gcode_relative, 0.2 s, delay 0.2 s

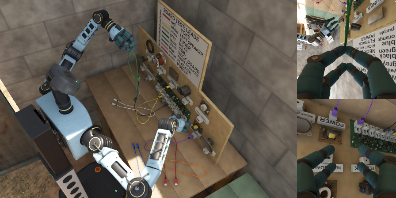R 496 -369 258, 71 13 -69, -18 98 1, 39, tips 19 -28 131, 19 28 131, -19 28 131, -19 -28 131. L 501 40 535, 18 -85 -50, 98 21 1, 0, tips 18 4 132, 19 -8 132, -19 -5 133, -19 5 133. Base. Camera -159 -811 1318, 45 49 -75, 73 -68 0

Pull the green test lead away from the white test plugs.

T1 G91 G1 X0.0 Y0.0 Z0.0 A0.0 B0.0 C0.0 S39.6
T2 G91 G1 X4.7 Y23.0 Z1.9 A0.0 B0.1 C0.4 S0.0
